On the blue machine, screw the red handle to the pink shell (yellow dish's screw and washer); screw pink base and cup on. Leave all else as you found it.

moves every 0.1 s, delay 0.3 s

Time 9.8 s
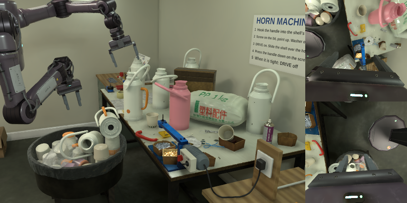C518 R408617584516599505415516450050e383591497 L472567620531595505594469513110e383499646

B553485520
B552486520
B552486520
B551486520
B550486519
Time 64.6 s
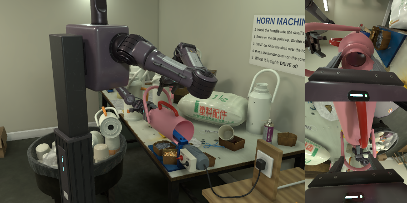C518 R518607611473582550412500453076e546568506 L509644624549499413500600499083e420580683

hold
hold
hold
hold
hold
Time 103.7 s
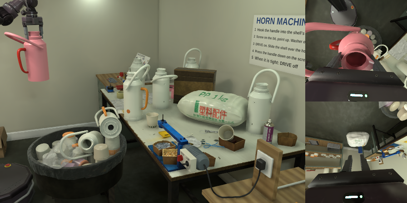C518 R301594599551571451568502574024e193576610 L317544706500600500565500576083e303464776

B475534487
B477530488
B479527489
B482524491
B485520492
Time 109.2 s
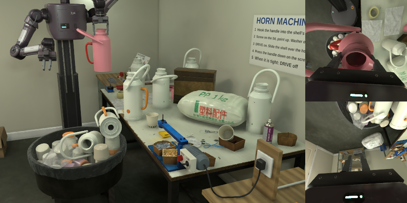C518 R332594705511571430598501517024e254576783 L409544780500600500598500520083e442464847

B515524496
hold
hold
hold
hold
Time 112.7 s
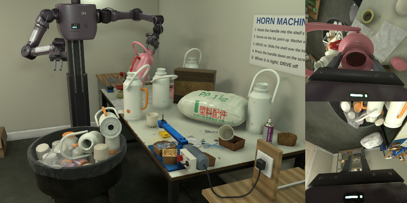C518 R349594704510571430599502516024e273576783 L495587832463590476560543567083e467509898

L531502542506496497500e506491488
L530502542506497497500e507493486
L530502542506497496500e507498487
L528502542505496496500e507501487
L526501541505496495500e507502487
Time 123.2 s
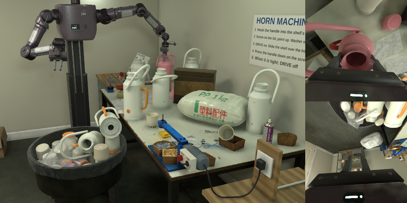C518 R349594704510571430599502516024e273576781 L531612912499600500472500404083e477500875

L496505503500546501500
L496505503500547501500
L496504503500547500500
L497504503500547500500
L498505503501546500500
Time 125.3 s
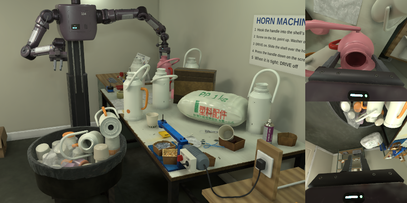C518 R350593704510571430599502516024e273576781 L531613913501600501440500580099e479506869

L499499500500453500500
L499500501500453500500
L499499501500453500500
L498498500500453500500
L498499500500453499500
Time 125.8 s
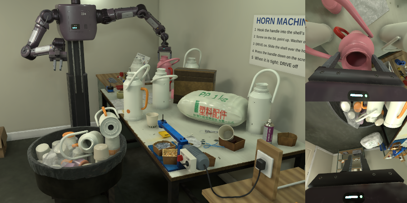C518 R349594704510571430599502516024e273577782 L530612913500600501402500519099e478501872

L498499501500454499500
L499499501500453500500
L499499500500453500500
L499499500500454499500
L498499501500453500500
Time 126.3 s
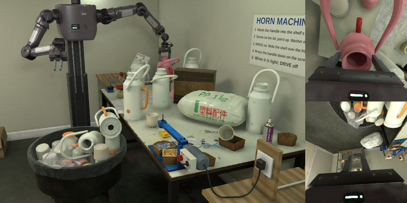C518 R349594704510571430599502516024e273577782 L530612913500600501423500436099e476498876

L498499500500453500500
L499499501500453500500
L499499501500454499500
L499499500500454499500
L498498501501453500500
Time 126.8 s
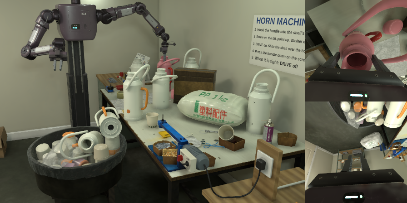C518 R349593704510571430599502516024e273577782 L530613913499600500503500400099e474495881

L498499501500453500500
L499499500500453500500
L499499500500453500500
L499499500500453500500
L498499501500454500500
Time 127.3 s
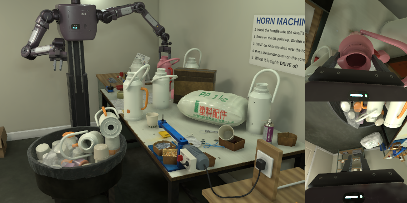C518 R349594704510571430599502516024e273577782 L530612913500600500580500440099e471494886

L498499501500454500500
L499499501500453500500
L499499500500457500500
L499499500500467500500
L498499501500478500460
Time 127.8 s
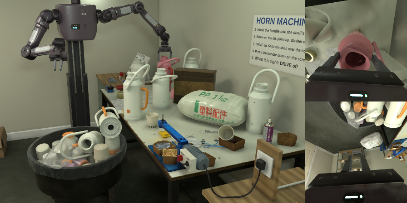C518 R349594704510571430599502516024e273577782 L530612913500600500597500524099e469495891

L498499501500490500460
L499499500500498500460
hold
L498499500500500500460
L498499500500500500490
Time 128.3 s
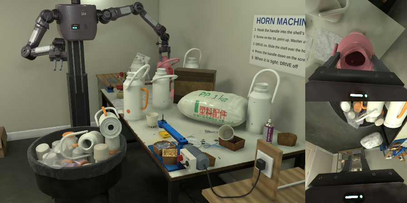C518 R349594704510571430599502516024e273577782 L530613913500600500571500571099e468496894

L499502500500500500490
L499505500500500500490
L499508500
L499511500
L499513500
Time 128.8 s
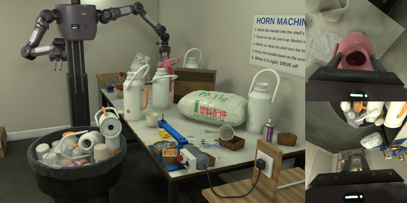C518 R349594704510571430599502516024e273577782 L531612913500600500571500571086e468496893

L499515500
L499516500
L499517500
L499518500500505500500
L499518500500515500500
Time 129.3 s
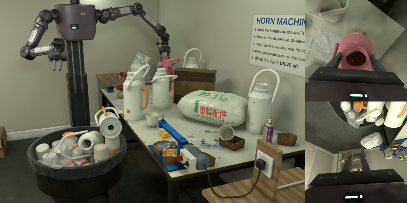C518 R348594703510571430599501516024e273576782 L530612913500600500571500571086e468498893

L499518500500527500500
L499518500500538500500
L499518500500545500500
L498518500500548500500
L498518500500548500500
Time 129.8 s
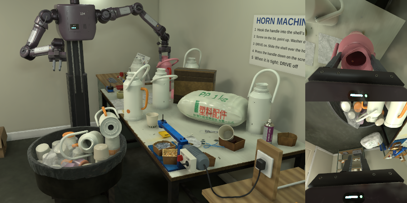C518 R348594703510571430599501516024e273576782 L531612913500600500584500554086e469498892

L498518500500548500500
L498518500500547500500
L498518500500547500500
L498518500500548501500
L498518500500548501500
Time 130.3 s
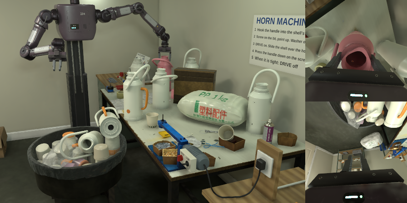C518 R348594703510571430599501516024e273576781 L531613913500600500596500471086e471497889

L497518500500547501500
L497518501500547501500
L497518501500548502500
L497518501500547502500
L497518501501547501500
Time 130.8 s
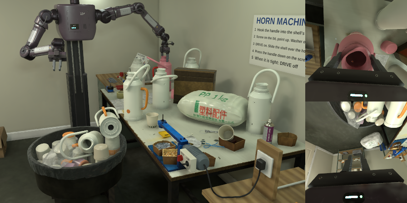C518 R348594703510571430599501516024e273576781 L531613913501600500538500407086e472496885

L497518501501547501500
L498518501501547501500
L498518502500547500500
L498518502500547500500
L498517501500547500500
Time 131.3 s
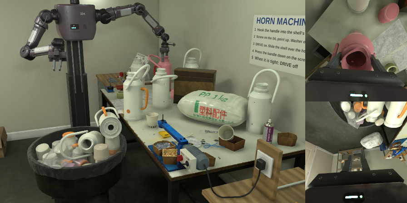C518 R348594703510571430599501516024e273576781 L531613913500600500451500413086e474498881

L498517502500547500500
L498517502500547500500
L498517501499547500500
L498517501499547500500
L498516501499547501500
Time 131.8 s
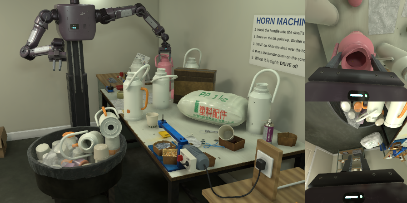C518 R348594703510571430599501516024e273576781 L531613913500600501401500483086e476500877

L498516502499548501500
L498516501499549501500
L498515500499547502500
L497515502499538502500
L497515504499528501500
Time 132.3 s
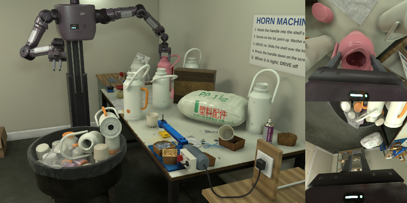C518 R348594703510571430599501516024e273576781 L531613913502600501424501565087e477503874

L497515503500516501500
hold
hold
L497507503499501501500
L497501503499501500517e499492500
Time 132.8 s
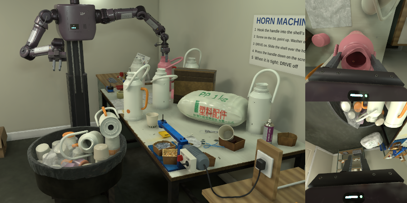C518 R348594703510571430599501516024e273576781 L531613912502600500473500596088e478506872

L498500503500500500500e499493501
Le500499500
L497500502500500500500
hold
hold
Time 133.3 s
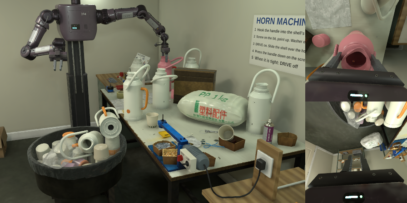C518 R350594704510571430599502516024e273577781 L531613913501600500473500596087e478503872

L498497500500499500506
L498489500500495500500
L498481500500490501500e498487501
L498477500499487501500e497484502
L498478500499487501500e497486500
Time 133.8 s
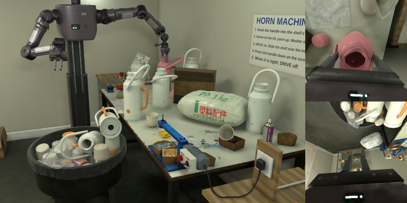C518 R350593704510571430599502516024e273577781 L531613913501600500473500596110e478503872

L498482500500486501500
L498485501500484500500
L499486501500483500500
L498487500500483500500
L499487500500483500500
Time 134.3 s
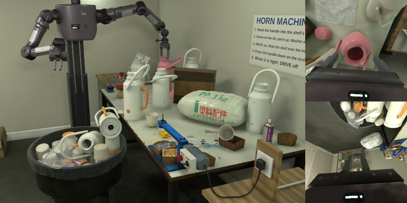C518 R349594704510571430599502516024e273577782 L530603913500600500451500587110e477495871

L499487500500483500500
L498489501500483500500
L498490501500483500500
L499491500500483500500
L499491501500483500500
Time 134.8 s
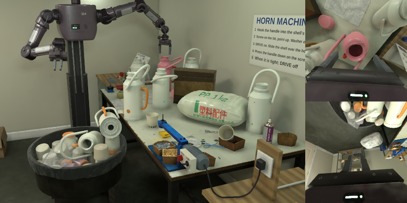C518 R349593704510571430599502516024e273577782 L531596913500600500426500567110e475490871

L499491501500483500500
L499491501500483499500
L499493501500484499500
L499495501500484500500
L499496501500483500500
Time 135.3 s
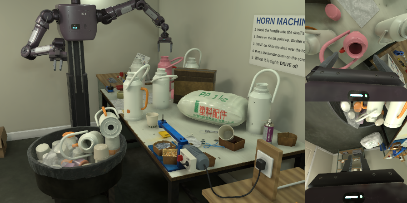C518 R349593704510571430599502516024e273577782 L531591913500600500408500539110e473485872

L500496502500483500500
L499497501500483500500
L499497501500483500500
L499497501500483500500
L500498502500483500500
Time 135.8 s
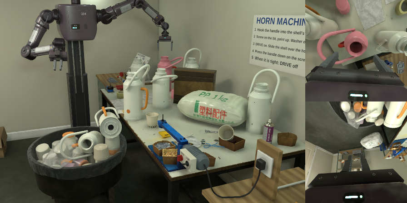C518 R349594704510571430599502516024e273577782 L531588914500600500400500508110e471482873

L500499502500483500500
L500500502500483500500
L499499502500484499500
L499499501500484499500
L500499502500483500500
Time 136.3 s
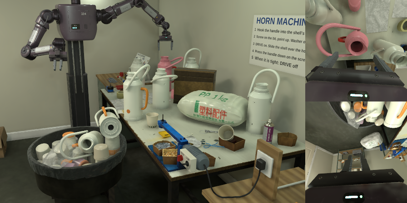C518 R349594704510571430599502516024e273577782 L532588914500600500403500475110e470481876

L500499502500483500500
L500499502500483500500
L500499502500483500500
L500499502500483500500
L500499502500483500500
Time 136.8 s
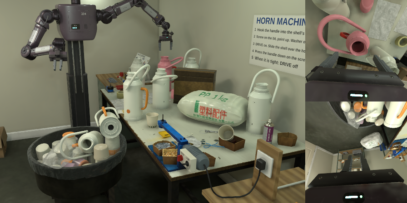C518 R349594704510571430599502516024e273577782 L532588915500600500416500446110e469480878

L500499502500483500500
L500499502500483500500
L500499503500484499500
L500499503500484499500
L499499503500483500500
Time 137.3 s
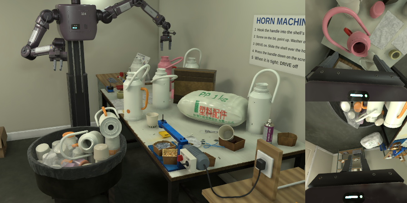C518 R349594704510571430599502516024e273577782 L533588916500600500438500421110e468480881

L500499502500483500500
L500499502500483500500
L500499502500483500500
L500499502500483500500
L500499502500483500500
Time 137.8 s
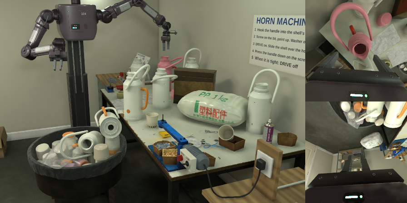C518 R349594704510571430599502516024e273577782 L534588917500600500466500406110e467481883

L500499503500483500500
L500499503500484500500
L500499503501484500500
L500499502501483500500
L500499502500483500500
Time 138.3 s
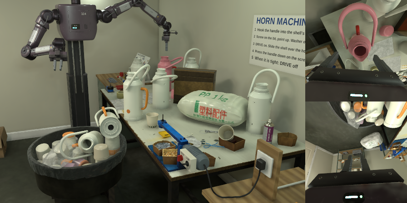C518 R349594704510571430599502516024e273577782 L535588918500600500499500400110e467482886

L500499502500483500500
L500499502500483500500
L500499502500483499500
L500499502500483499500
L499498503500483500500
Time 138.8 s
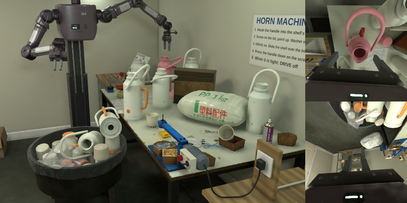C518 R349594704510571430599502516024e273577782 L536588919500600501531501405110e466483887

L500498502500483500500
L500499502500484500500
L500500502500484500500
L500499502500483500500
L499499501500483500500
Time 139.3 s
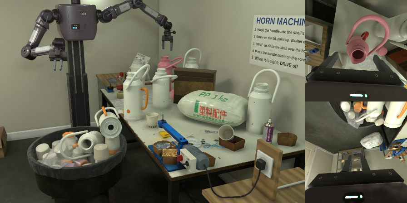C518 R349594704510571430599502516024e273577782 L536587920500600501560500420110e466485889

L499499502500483500500
L499499502500483500500
L499499502500483500500
L500499502500483500500
L500499502500483500500
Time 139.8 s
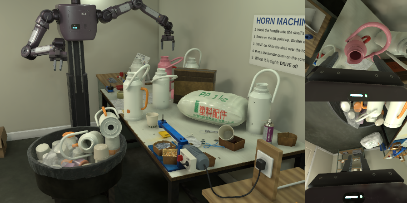C518 R349594704510571430599502516024e273577782 L537588921500600500582501443110e466487891

L499499501500480500500
L499499502500476500500
L499499502500475500500
L500499502500475500500
L500499501500475500500
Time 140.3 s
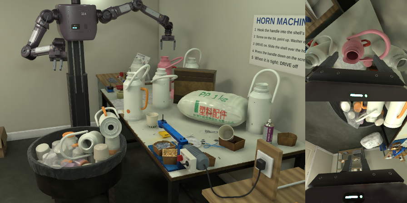C518 R349594704510571430599502516024e273577782 L538588922499600500597501475110e466489892

L499499501500476500500
L498499501500485500500
hold
hold
hold
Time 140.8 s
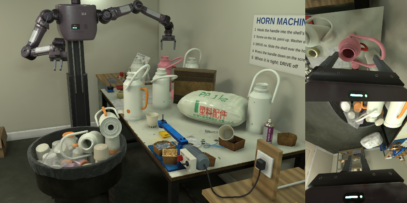C518 R349594704510571430599502516024e273577782 L539588922499600500598501522110e467493893

hold
hold
L498498500
hold
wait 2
B501500496
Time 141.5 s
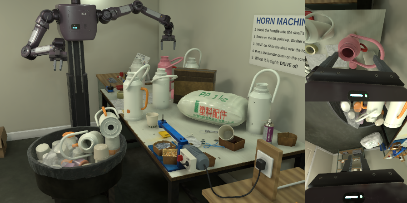C518 R349594704510571430599502516024e273577782 L538587922499600500597501526110e467493893

B502501483
B502501466
B503501450
B504502440
L497498500 B505502436
B505502437
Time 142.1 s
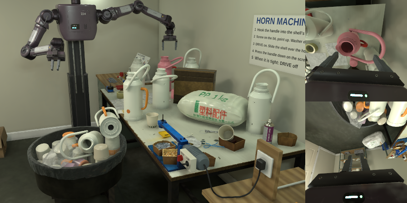C518 R343593704506571430599502510024e270577785 L543587912499600500598501521110e470493887

B504501444
B503501456
B502501473
L498499502500500499500 B501500489
L499500502
